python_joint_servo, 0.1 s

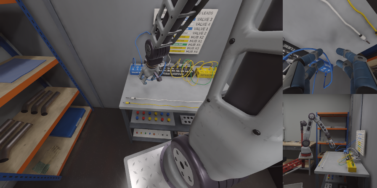R joints 1 7 136 -7 13 -101, 735 -17 120, 41 -3 -91, -25 96 -15, 34, tips 18 -25 147, 18 24 147, -18 25 147, -18 -25 147. Torso joints 410. Camera 287 166 500, 64 -20 -74, -30 -95 0
arm.servo_j([0.022, 0.126, 2.368, -0.114, 0.229, -1.768])
arm.gripper.move(0.034)
arm.move_thumb(0.018, -0.025, 0.147)
arm.move_index(0.018, 0.024, 0.147)
arm.move_middle(-0.018, 0.025, 0.147)
arm.move_ring(-0.018, -0.025, 0.147)
torso.move(0.410)

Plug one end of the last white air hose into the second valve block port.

arm.servo_j([-0.061, 0.170, 2.307, -0.084, 0.381, -2.049])
arm.move_index(0.018, 0.025, 0.147)
arm.move_ring(-0.018, -0.026, 0.146)
